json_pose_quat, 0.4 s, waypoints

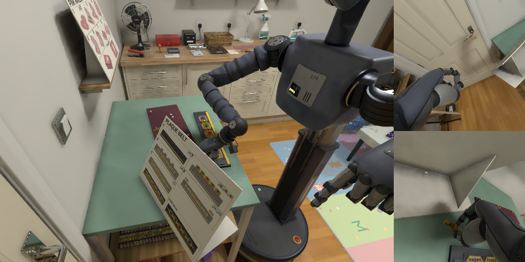R 451 -60 69, 0 1 -100, 89 -45 0, 2, tips 15 34 124, 16 58 126, 6 44 66, -10 40 58, -21 39 53. L 397 385 414, 0 0 -100, -100 0 0, 0, tips 33 -78 94, 28 -110 121, 5 -40 64, -10 -38 59, -22 -37 55. Base. Camera 729 474 718, -31 -72 -62, -93 37 3
{"right": {"position": [0.451, -0.060, 0.069], "rotation": [0.001, -0.852, -0.523, -0.003], "gripper": 0.002, "thumb": [0.015, 0.034, 0.124], "index": [0.016, 0.058, 0.126], "middle": [0.006, 0.044, 0.066], "ring": [-0.010, 0.040, 0.058], "little": [-0.021, 0.039, 0.053]}, "left": {"position": [0.397, 0.385, 0.414], "rotation": [0.002, -0.707, 0.708, 0.000], "gripper": 0.000, "thumb": [0.033, -0.078, 0.094], "index": [0.028, -0.110, 0.121], "middle": [0.005, -0.040, 0.064], "ring": [-0.010, -0.038, 0.059], "little": [-0.022, -0.037, 0.055]}, "base": [0.000, 0.000, 0.000]}

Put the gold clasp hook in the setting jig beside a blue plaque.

{"right": {"position": [0.415, -0.119, 0.063], "rotation": [0.002, -0.777, -0.630, -0.001], "gripper": 0.000, "thumb": [0.016, 0.046, 0.120], "index": [0.018, 0.046, 0.121], "middle": [0.006, 0.044, 0.064], "ring": [-0.010, 0.041, 0.057], "little": [-0.021, 0.040, 0.052]}, "left": {"position": [0.398, 0.384, 0.413], "index": [0.028, -0.109, 0.122], "middle": [0.006, -0.040, 0.066], "ring": [-0.010, -0.038, 0.058]}, "base": [0.001, 0.000, 0.000]}
